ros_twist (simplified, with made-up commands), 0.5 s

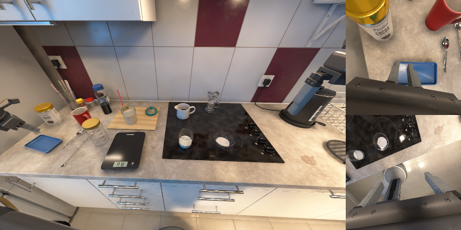R 409 -287 350, 0 0 -100, 0 -100 0, 110. L 414 817 72, 37 -10 -92, -26 -97 0, 21. Base. Head 11 39. Camera 134 17 513, 76 15 -63, 19 -98 0

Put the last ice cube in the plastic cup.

right_twist: {linear: {x: 0.000, y: 0.000, z: 0.000}, angular: {x: 0.00, y: 0.00, z: 0.00}}
right_gripper: {position: 0.110}
left_twist: {linear: {x: 0.105, y: -0.210, z: 0.132}, angular: {x: -0.03, y: -0.11, z: 0.00}}
left_gripper: {position: 0.015}
cmd_vel: {linear: {x: 0.000, y: 0.000}, angular: {z: 0.000}}
head: {pan: 0.00, tilt: 0.00}
